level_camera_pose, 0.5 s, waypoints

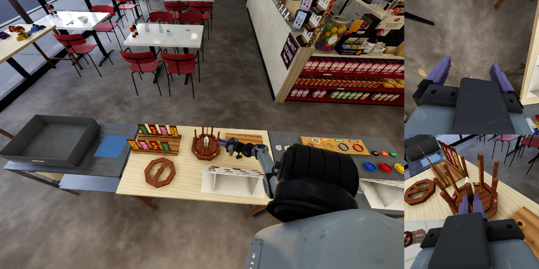R 121 878 556, -76 38 52, 57 0 82, 11. L -175 731 -178, -17 98 7, 41 0 91, 94. Base. Head -66 55. Camera 1050, 0 82 58, 100 0 0
R530719389424538552557500582011 L456683206483598507541500591094 B500500500 E500500

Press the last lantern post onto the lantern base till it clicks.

R530722389424538552557500582000 L456683205484598507541500591094
